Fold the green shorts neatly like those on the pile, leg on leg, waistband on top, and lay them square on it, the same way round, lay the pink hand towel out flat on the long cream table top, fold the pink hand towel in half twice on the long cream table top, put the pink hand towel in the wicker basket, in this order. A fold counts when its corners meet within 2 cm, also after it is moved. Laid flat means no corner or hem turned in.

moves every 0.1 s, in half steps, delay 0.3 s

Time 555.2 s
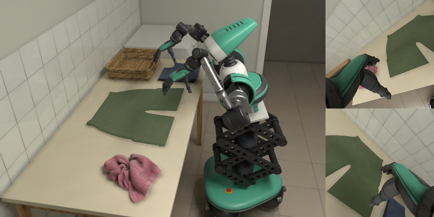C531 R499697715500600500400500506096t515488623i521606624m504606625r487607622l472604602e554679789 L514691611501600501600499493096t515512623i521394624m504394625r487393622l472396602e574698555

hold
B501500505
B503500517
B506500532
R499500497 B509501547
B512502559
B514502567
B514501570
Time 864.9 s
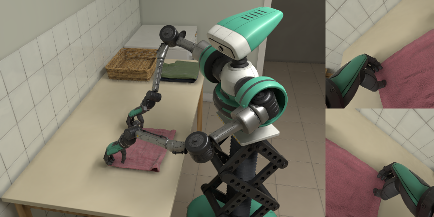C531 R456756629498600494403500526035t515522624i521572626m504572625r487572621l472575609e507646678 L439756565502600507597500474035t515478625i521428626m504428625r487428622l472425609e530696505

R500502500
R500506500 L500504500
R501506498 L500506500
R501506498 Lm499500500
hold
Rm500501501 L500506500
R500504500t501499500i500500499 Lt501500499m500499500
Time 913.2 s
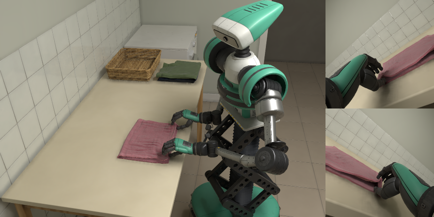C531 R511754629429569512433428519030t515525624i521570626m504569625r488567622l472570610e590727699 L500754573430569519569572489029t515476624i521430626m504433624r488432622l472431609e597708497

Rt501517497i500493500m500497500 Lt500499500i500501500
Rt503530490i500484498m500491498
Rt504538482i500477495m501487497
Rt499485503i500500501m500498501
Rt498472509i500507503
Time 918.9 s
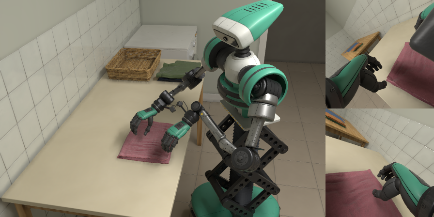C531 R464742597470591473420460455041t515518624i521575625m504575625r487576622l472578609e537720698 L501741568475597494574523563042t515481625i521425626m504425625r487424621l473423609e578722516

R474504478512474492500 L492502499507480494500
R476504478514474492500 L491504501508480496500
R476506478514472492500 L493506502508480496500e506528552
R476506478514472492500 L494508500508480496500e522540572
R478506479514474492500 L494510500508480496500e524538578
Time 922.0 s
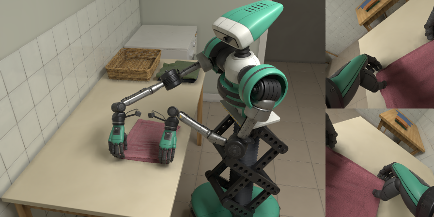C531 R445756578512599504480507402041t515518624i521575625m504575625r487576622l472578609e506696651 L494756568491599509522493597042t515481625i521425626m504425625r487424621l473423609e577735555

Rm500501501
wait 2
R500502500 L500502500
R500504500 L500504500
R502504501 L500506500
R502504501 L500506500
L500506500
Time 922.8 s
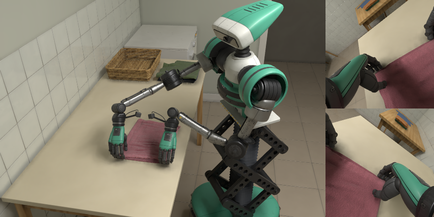C531 R445757578512599504480507402042t515518625i521575625m504575625r487576622l472578609e506696651 L493757568491599509522493597042t515481625i521425626m504425625r487424621l473423609e578735554

R500506500 L500506500
Rm501502500 L500506500
hold
R502506501
R502506501m500502501 Lt501501500
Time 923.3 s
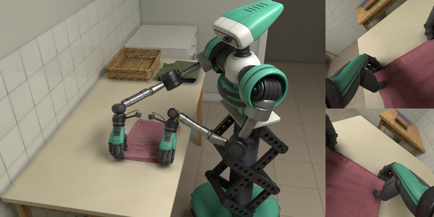C531 R445757578511599504480506402041t515518625i521575625m504574625r487576622l472578609e507696651 L493758568491599509522493597041t515481624i521425626m504425625r487424621l473423609e578735554

L500506500
hold
R502508501
Li499499499
Rm499503502 Lm501500500
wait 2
L498508499503500499500t501502500
R499508502t500501499m500504502 L498508499505500498500
L500508500505500498500i501500501
L499506502t500497500m499500500r500505500l500504500
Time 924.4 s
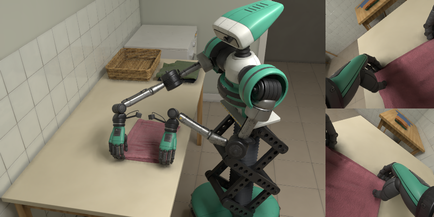C531 R445757578511599504480506402041t515518625i521575625m504574625r487576622l472578609e507697651 L494758568491599509522493597042t515481624i520424625m505425625r487424621l473423609e578735554

Lt501490499i500504500m499502500
Rm500505502 Lt501484498i500507499m499504500l500504500
Rt500500501 Lt501487498m500504500r500502500l500503500
Lt500494499m500503500r500503500l500504500
Rm500505502 Lt500499500m500503500r500504500l500504500
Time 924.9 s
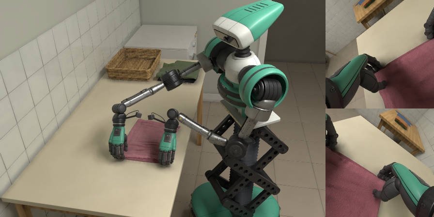C531 R445757578511599504480506402041t515519624i521575625m504574625r487576622l472578609e507697651 L493758568492599512522490597040t515480624i521425625m504425624r487428621l472426609e578735554

Rm500506502 Lt499502501i500500501m500502501r500504500l500503500
Lt499503501i500499501m500501501l500502500
Rm499506502 Lr500502500l500502500
R501508503t500505500i500496500m500496501r500495500l500496500 L500506500t500493499i500505499m500503500r500502500l500502500
R502506505m500495500 L500506504t502479493i500513496m500507498l500502500
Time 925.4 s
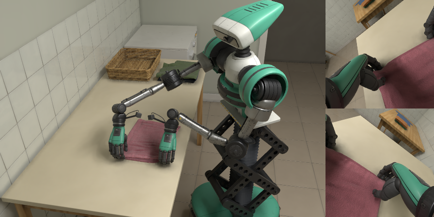C531 R445757578511599504480506402041t515519625i521575625m504574625r487576622l472578609e507697651 L493758568492599512522490597024t516470623i521431625m504431624r487433621l472431609e578735555

R502508507t500505500i500496500m500495500r500495500l500496500 L502506507t503466485i499520494m500511497r500502500l500502500
R501508509t500505500i500496500m500495500r500495500l500496500 L500506504t503468485i499517494m501510497r500503500l500503500
R503506510t500505500i500496500m500496500r500495500l500495500 L500504504t503475487i499515495m501509497r500503500l500503500
R503506510t499505499i500496500m500496500r500495500l500495500 L502504507t503475487i500516495m501509497r500503500l500503500
R502506507t500505499i500495500m500496500r500495500l500495500 L502506507t503475486i500518494m500510497r500504500l500503500
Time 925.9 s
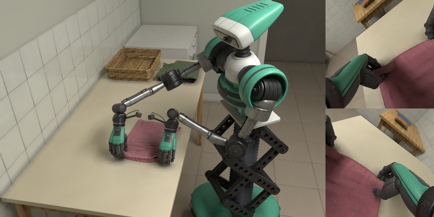C531 R445757578511599504480506402033t515523625i521571625m504570625r487571622l472574609e507697651 L494758569492599512522490597006t517459620i521439623m504436624r487436621l472434609e578735555

R502506507t500504500i500495500m500496501r500495500l500495500 L502506507t503474486m500511497l500503500
R501506509i500495500m500496501r500495500l500494500 L502506507t502473485i499519493r500503500l500503500
R501508509t500503500i500495500m500496500r500495500l500494500 L501506509i498520493m500511496r500503500l500503500
R504508508t500503500i500494500m500495500r500495500l500494500 L501506509t502472484m500512495
R504508508t499504500i500494500m500495500r500494500l500494500 L502506507i499521492r500502500l501502500
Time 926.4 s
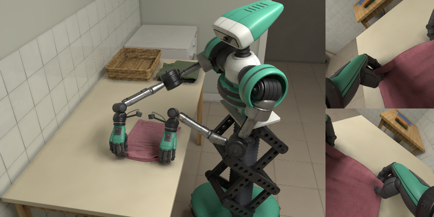C531 R445758580511599504480506402020t515529624i521565625m504563625r487563622l472566609e507698654 L494758570492599512522490597003t518457621i521439624m504439624r487441622l472439609e578735556

R501508509i500494499r500494500l500494500 L502506507t503471484r501502500
R500508511t499505500i500493499m500495500r500494500l500494500 L503506510l500502500
R501508509t499502500i500493500m500495500r500494500l501494500 Lt503470483i499521491m501512495
Rt499501500m500494500r500494500l501494500 Li499522491r500501500
Ri500491498m500500499
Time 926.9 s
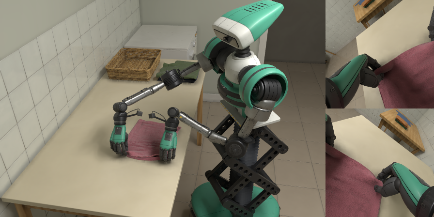C531 R446757581511599504480506402011t516532625i521559626m504558625r487555622l472557610e507698656 L494758572492599512522490597003t518457621i521439625m503440624r487444622l473442609e578735556

Rt500512497i499491497m500497498
Rt502528490i498484493m500492496 Lm501513495r500501500
Rt504541480i498477489m501488494 Ll500501500
Rt505545476i498475487m501488494 Lt501469483
Lr500501500
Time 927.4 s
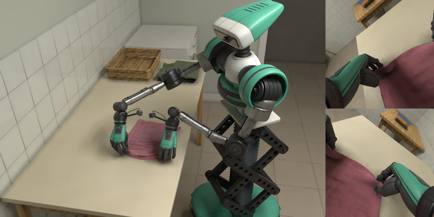C531 R446757582511599504480506402009t515531625i521554626m504555625r487548622l473549610e507699656 L494758572492599512522490597002t519457621i528440625m503440625r488445622l472444609e578735557

Ri498476488
Rt505543477 Lt502469482m501513494r500502500l500501500
Ri497475488m500488494 Li491522491m501514494
R502506501 L499506502
R501504503 L499502502t503469482i495523490e497498490
R501500503t505544476i497474487m500487494 L502500501i502525490e496498488
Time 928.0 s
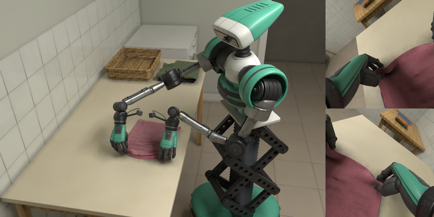C531 R446757582511599504480507402004t516534625i522553626m505554625r487548622l473549610e507699657 L494758573492599512522490597001t519456622i528440625m503440625r488446622l472445609e578735557

R501496503 L501496503
R500492504 L500490504498500499500
R500486504 L500484504497500501500r500501499l501501500
R500482504 L500480504t502468481m502513494e499500515
R502482505 L500480504e505500527
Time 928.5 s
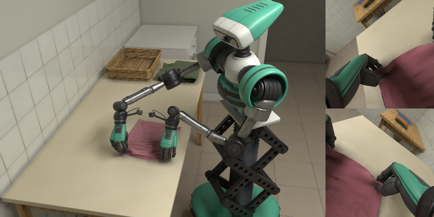C531 R446757583511599504480507402004t515534625i521552626m503553625r487548622l473549610e507699657 L494757573492599512522490597000t518456622i525439626m503442625r488447622l472445609e577735556

R503482503 L502482505498500499500r500501500e505500532
R500482504 L502482505e505500532
R500484504 L500482504e503500527
R501484503 L500484504497500501500e502498522
R502488501 L501490503e502498518
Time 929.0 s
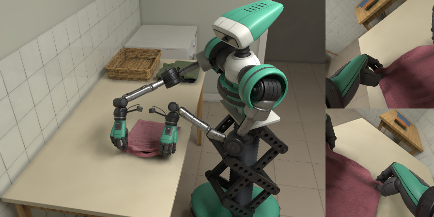C531 R447752584511599504480507402004t515534625i521552626m503553625r487548622l473549610e506698660 L495752574492599510522492597000t518456622i526440626m504442625r487448622l473446609e577734561

R501492503 L502492501e502498511
R499494502 Le500498506
L499498502
hold
hold
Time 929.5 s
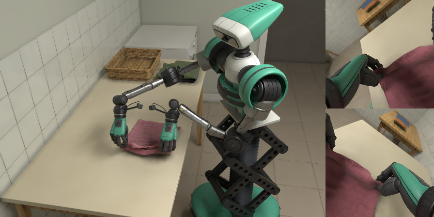C531 R447749585511599504480507402004t515534625i521552626m503553625r487548622l473549610e506697662 L495749575491599509522493597000t518456622i526440626m504442625r487448622l473446609e578734566

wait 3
R500500500 L498498499 B499499501
R497500501503502499500 L496498499500502500500 B498498503
R496500505 L496500500 B498497505
R494498504500502500500 L494500500500502500500 B497496506
R492500504500504500500 L492500499500502500500 B496496507
R492500505500504500500 L489500500500504500500 B495495509
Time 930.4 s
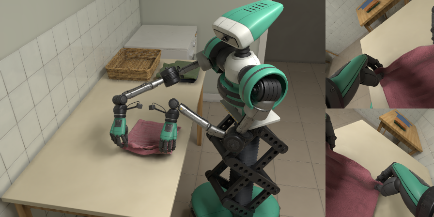C531 R447749585512599505480507402004t515534625i521552626m503553625r487548622l473549610e506697662 L495749575491599509522493597000t518456622i526440626m504442625r487448622l473446609e578734567

R490498505499504502500 L489498500500504500500 B495494510
R487498506499504502500 L487498500500504500500 B494493511
R486500510500504500500 L484500498500506500500 B493492513
R486500510500506500500 L484500498500506500500 B492491514
R485498507500506500500 L484498498500506500500 B492490515
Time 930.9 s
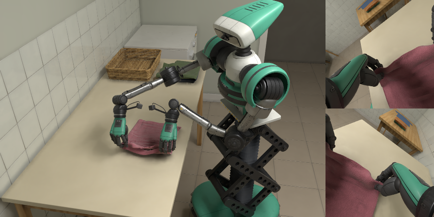C531 R447749584512599505480507402004t515534625i521552626m503553625r487548622l473549610e505696662 L495749575491599509522493597000t518456622i526440626m504442625r487448622l473446609e579733569

R484500509500506500500 L481498499500506500500 B492490516
R482500508500506500500 L479500499500506500500 B491490517
R479500511502508501500 L477500498500508500500 B491489517
R481498510500508500500 L478500496499508502500 B490488518
R481498512500508500500 L477498498499508502500 B490488519
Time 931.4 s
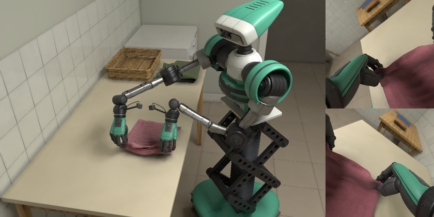C531 R447749584512599505480507402004t515534625i521552626m503553625r487548622l473549610e505695662 L495749575492599509522493597000t518456622i526440626m504442625r487448622l473446609e581732573

R478500513500508500500 L477500500500508500500 B489488520
R479498511500508500500 L475498499502508501500 B489488520
R479500511500508500500 L475500497502508501500 B489487521
R477498511499508502500 L475500497500508500500 B490487521
R477500511502508501500 L475498497500508500500 B489487521
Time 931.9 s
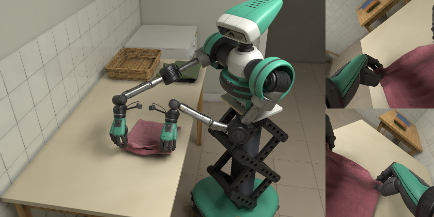C531 R446749584512599505480507402004t515534625i521552626m503553625r487548622l473549610e505694662 L495749574492599509522493597000t518456622i526440626m504442625r487448622l473446609e583730579

R477500511502508501500 L475498497500508500500 B489487521
R481500512500508500500 L475498497499508502500 B489487521
R478498513500508500500 L475500497499508502500 B489487520
R477498511500508500500 L475500497500508500500 B489488520
R479498509499508502500 L477498498500508500500 B490488520
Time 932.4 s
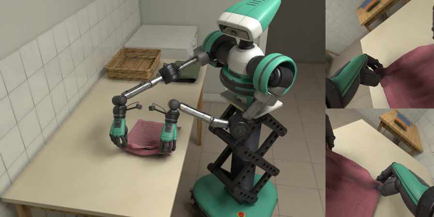C531 R446749583512599505480508402004t515534625i521552626m503553625r487548622l473549610e504692661 L495749574492599509521493597000t518456622i526440626m504442625r487448622l473446609e585728585

R479500509500508500500 L477500498500508500500 B490488519
R479500511500506500500 L477500498500508500500 B490488518
R481498510500506500500 L479500499500506500500 B490489518
R483498511500506500500 L480498497499506502500 B491489517
R485500507502506501500 L482498497502506501500 B492490516
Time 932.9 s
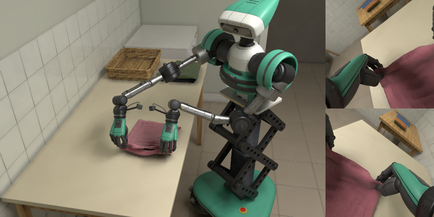C531 R447749583512599505480507402004t515534625i521552626m503553625r487548622l473549610e504690660 L495749573492599509522493597000t518456622i526440626m504442625r487448622l473446609e587725591

R485500507502506501500 L482500497502506501500 B492491515
R485500507500506500500 L484500498500506500500 B493492514
R487498506500506500500 L486498497 B493492512
R487498506 L487498500499504502500 B494493511
R490500505500504500500 L487500500499504502500 B494494510
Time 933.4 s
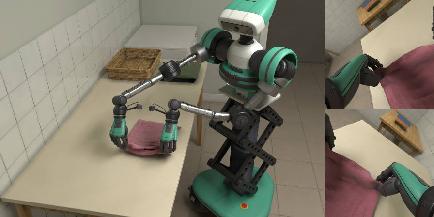C531 R447749583512599505481508402004t515534625i521552626m503553625r487548622l473549610e505687659 L495749573491599509521493597000t518456622i526440626m504442625r487448622l473446609e588722597

R492500504 L490500498500504500500 B495494509
R492500504 L493500497500504500500 B496495508
R492498504499502502500e497498501 L494498500 B497496506
Re494506511 L496500499500502500500 B498498504
R497500503500502500500 L496500499 B499499503
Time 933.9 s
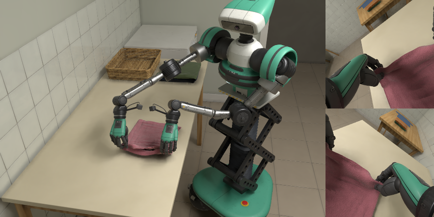C531 R447749583512599505481507402004t515534625i521552626m503553625r487548622l473549610e506684657 L495749573491599509521493598000t518456622i526440626m504442625r487448622l473446609e588720600

hold
hold
hold
hold
hold
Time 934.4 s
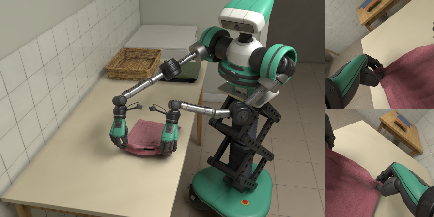C531 R447749582512599505481507402004t515534625i521552626m503553625r487548622l473549610e506684657 L495749573491599509521493598000t518456622i526440626m504442625r487448622l473446609e588719601

hold
R499494502497500501500 L501494503497500501500
R500490506496502500500 L502490507496500500500e503500493
R499486515493502502500 L501484513493500502500e502500488
R502482518491502501500 L501480515490500503500e502500488
R504478523487502501500 L504476518489500502500e502500488
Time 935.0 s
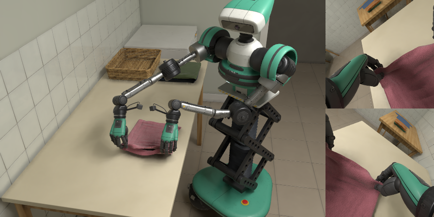C531 R447748582511599504481506402004t515534625i521552626m503553625r487548622l473549610e505685659 L495748573491599508521494598000t518456622i526440626m504442625r487448622l473446609e589720601

R505474527482502502500 L504472523484498503500e502498484
R506474530480502503500 L505472527482498504500e502496484
R506474530479502505500t506544476 L505474527479498505500e502496484
R505478526480502503500 L505478527480498503500e499496487
R507484522482502502500 L506484524482498502500e497496490
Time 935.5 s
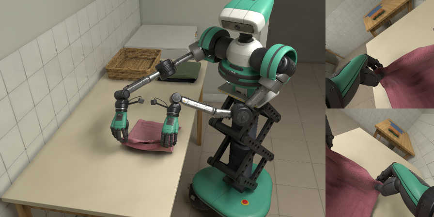C531 R447743587509599492479494403004t515534625i522552626m502553625r487548622l473549610e499693678 L496742578488599496520506598000t518455622i526439626m504442626r487448622l473446609e589720598

R504488517486502503500m503486493 L503488516486500503500e498496493
R502490511489502502500 L502492511490500503500i494525489e498494493
R502496507 L502496507
R501498503
hold
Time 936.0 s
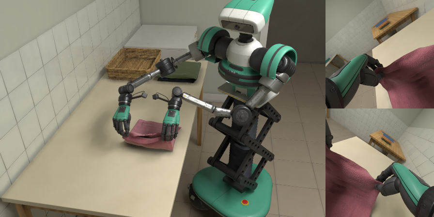C531 R448738593505597476477477405003t516535625i522553626m507554626r487548622l473549610e499698695 L497738583485597479518523596000t518455621i526439626m504442626r487448622l473446609e589719594

hold
hold
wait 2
B496497500
B488491500
B479484500
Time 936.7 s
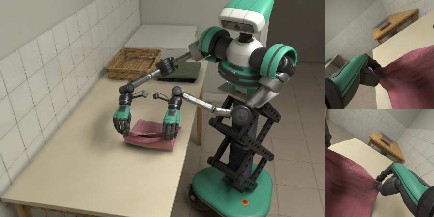C531 R449738593505597474477476406003t516535625i522553626m509554626r487548622l473549610e499699697 L497738584485597479518524595000t516455621i520438626m504443625r487448622l473446609e589718594

B472478500
B467474500
B464472500
B463472500
B465473500
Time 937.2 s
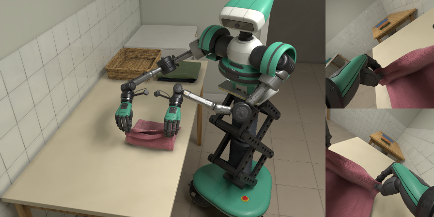C531 R451738603505597475477476406003t516535625i522553626m509554626r487548622l473549610e501698706 L499738593485597479518524596000t516455621i520438626m504443625r487448622l473446609e591718604

B469476500
L501500498 B475481500
B483487500
B492493500
hold
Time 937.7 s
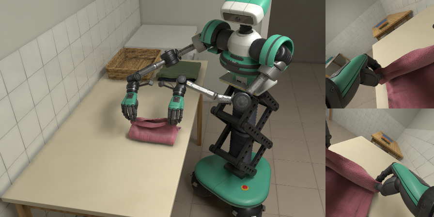C531 R456737627505596474477476406003t516535625i522553626m509554626r487548622l473549610e506699730 L504737617485596478518524595000t516455621i520438626m504443625r487448622l473446609e596718627

hold
hold
hold
hold
hold
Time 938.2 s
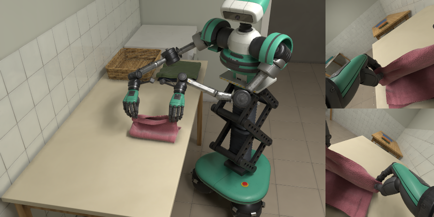C531 R457738632505597474477476406003t516535625i522553626m509554626r487548622l473549610e507699736 L505738622485597479518524595000t516455621i520438626m504443625r487448622l473446609e597718633

hold
hold
hold
R503500503497500501500 L501500503497500501500
R504502508493502502500 L502502507493500502500e499496491
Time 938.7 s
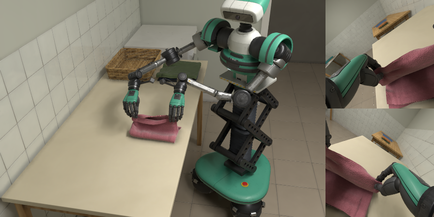C531 R457738633505596474477476406003t516535625i522553626m509554626r487548622l473549610e507699736 L505738623485597479518524595000t516455621i520438626m504443625r487448622l473446609e597718633

R505506510491502501500 L503504510491500501500e500496489
R504508512489502502500 L505506510489500502500e499496491
R507508515484504503500 L505510515486500503500e499494491
R507510520482504504500 L504510517482498504500e496490488
R509514521481504506500 L506512517482498504500e493490489
